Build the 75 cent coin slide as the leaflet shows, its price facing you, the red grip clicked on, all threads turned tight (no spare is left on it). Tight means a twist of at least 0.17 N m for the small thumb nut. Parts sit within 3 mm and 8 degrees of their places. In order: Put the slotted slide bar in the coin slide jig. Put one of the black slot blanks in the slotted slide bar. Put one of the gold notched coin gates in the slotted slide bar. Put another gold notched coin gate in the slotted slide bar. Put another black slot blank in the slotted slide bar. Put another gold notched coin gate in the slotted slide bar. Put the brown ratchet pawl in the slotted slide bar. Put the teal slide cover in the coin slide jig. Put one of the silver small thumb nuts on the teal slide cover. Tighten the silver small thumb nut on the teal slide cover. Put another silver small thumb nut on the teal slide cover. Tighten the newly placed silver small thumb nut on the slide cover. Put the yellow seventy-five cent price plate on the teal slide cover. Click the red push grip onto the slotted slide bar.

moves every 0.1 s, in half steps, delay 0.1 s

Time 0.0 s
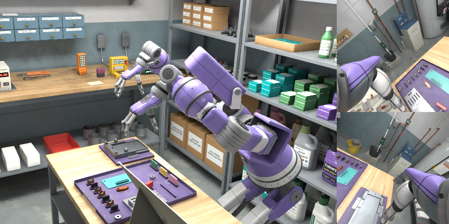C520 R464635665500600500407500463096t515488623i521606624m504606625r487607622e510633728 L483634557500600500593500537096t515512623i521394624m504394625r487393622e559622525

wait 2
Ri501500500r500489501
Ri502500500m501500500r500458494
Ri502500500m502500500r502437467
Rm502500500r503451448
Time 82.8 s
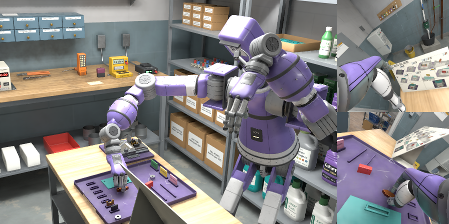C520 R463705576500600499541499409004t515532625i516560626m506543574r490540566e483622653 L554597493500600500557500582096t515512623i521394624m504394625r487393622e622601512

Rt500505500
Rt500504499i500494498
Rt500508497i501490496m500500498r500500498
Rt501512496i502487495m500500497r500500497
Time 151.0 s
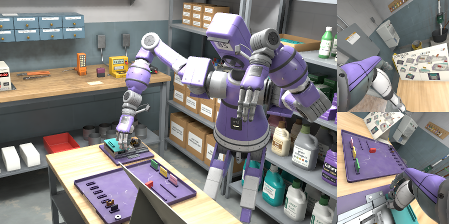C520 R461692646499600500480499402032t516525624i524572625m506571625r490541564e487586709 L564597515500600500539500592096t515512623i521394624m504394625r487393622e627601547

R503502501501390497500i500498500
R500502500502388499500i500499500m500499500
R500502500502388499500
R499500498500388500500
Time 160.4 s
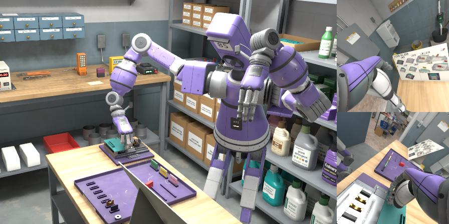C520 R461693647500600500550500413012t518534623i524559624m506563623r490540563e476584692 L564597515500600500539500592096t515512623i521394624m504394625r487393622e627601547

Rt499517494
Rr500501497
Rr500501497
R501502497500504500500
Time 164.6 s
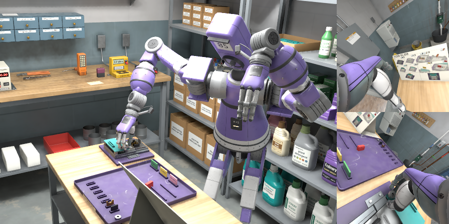C520 R461693647499600501461500408033t514523624i524571625m506572625r490540564e487586710 L565597515500600500539500592096t515512623i521394624m504394625r487393622e627601547

R501502497499412498500t501504500i500497500m500496500r500500502
R503502501501408497500t500506500i500494500m500495500
R503502501501412497500i500494500m500494500
R501502502501428497500t499504500i500494500m500495500e472514463
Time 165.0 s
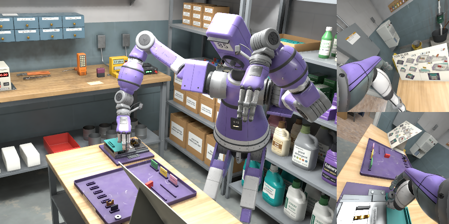C520 R461693646499600500515500401027t516526624i524568626m506568625r490540566e479581696 L565597515500600500539500592096t515512623i521394624m504394625r487393622e627601547

R501504502500452500500t499504500i500494500m500494500
R500504500500478500500t499499500i500494500m500494500
Ri500494500m500499500
Ri500493500
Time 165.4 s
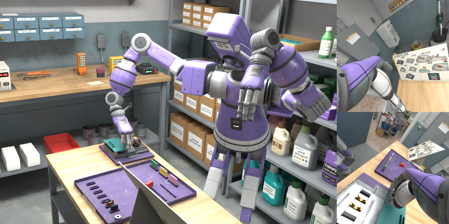C520 R461693646500600500551500414017t517529625i524560626m506562626r490540566e475583690 L565597515500600500539500592096t515512623i521394624m504394625r487393622e627601547

Rt499504499i500498499m500497499r500500499
Rt499513497i499496497m500493497r500500498
Rt500520494i498492496m500489496r500500497
R498502501500510500500t501522493i498490496m499489495r500500497
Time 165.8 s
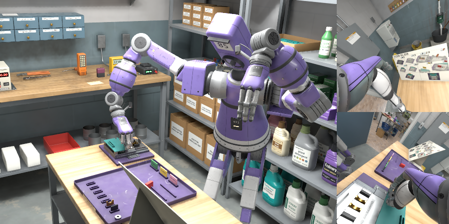C520 R461693646500600500551500414015t517530624i524558625m506561625r490541565e475583690 L565597515500600500539500592096t515512623i521394624m504394625r487393622e627601547

R500502500500532500500m499488495r500500497
R500502500500552500500t501520493r500500497
R500502500498560501500r500500497
R498502501500554500500t504520493r500501497
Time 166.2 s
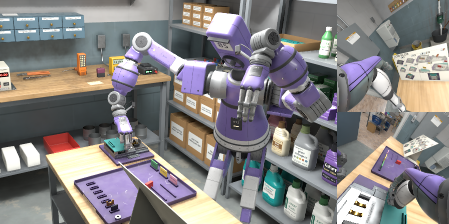C520 R461693646500600500534500406013t515531624i524557625m506561626r490541561e477582692 L565597515500600500539500592096t515512623i521394624m504394625r487393622e627601547

R496502500500532500500
R496502500i498494498m499486494r500501497
hold
hold
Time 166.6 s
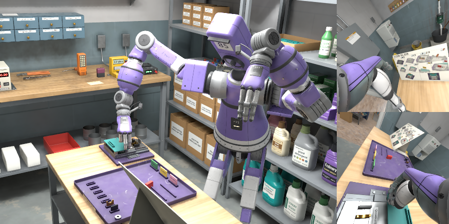C520 R462693646500600500511500401012t514532624i524555624m507563626r490542558e480581697 L565597515500600500539500592096t515512623i521394624m504394625r487393622e627601547

R494502501500522500500t506519494r500501499
R494502501500542500500
R494502501501550502500
R492502502503548501500i499496498m498484493
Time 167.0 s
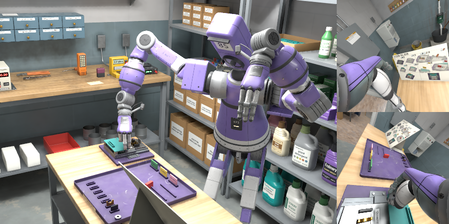C520 R462693646501600499499499400012t514532624i523554624m507563626r490543556e482582700 L565597515500600500539500592096t515512623i521394624m504394625r487393622e627601547

R490502503503532501500t507520493m498485493
R489502504t500517494i499495498m498486494
Rt498514495
R488502507501506502500
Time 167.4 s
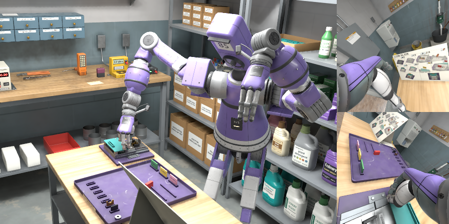C520 R463693645501600499478499402005t519537623i522551623m507563626r490543556e485584706 L565597515499600500539500592096t515512623i521394624m504394625r487393622e627601547

hold
hold
R488502507504502503500t498513495i500498499
Rt498507497i500503501m499491496r500499502
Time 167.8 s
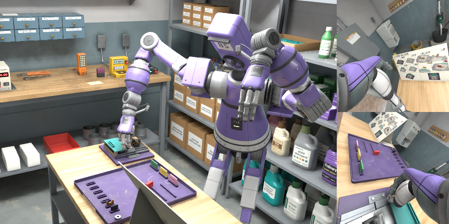C520 R463693645501600499477499403005t519537623i522550623m507563627r490543556e485585707 L565597515500600500539500592096t515512623i521394624m504394625r487393622e627601547

Rt497496500i501511502m499500498r500498506
Rt496488501i502519502m499506498r500498508
R489500504501502502500t496486502i501517502m499506499r500498507
R493500504500496500500t496488501m499504499r500500504
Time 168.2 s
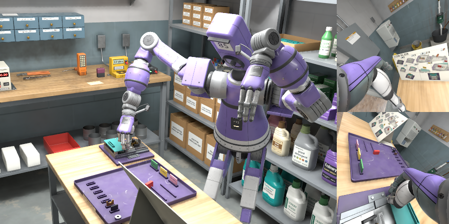C520 R462693646500600499477500403017t518532623i523561625m507568626r490541562e485585707 L565597515500600500539500592096t515512623i521394624m504394625r487393622e627601547

R497500502500480500500t499495500i500503500m499501499r500500502
R498500501501458502500t500507500i500496500
R500500500501430502500t500507500i500494500
R502502499502410499500m500501501
